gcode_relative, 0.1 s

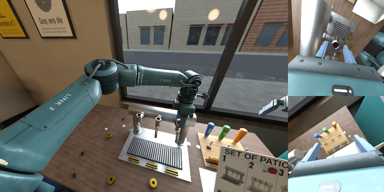R 498 -404 360, 49 -18 -85, -34 -94 1, 110. L 490 -55 267, 2 0 -100, -99 -16 -2, 48. Base. Head 15 30. Camera 116 24 606, 83 23 -51, 26 -96 0

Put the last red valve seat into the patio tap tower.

T2 G91 G1 X-0.3 Y1.0 Z7.0 A0.0 B0.0 C0.0 S50.7
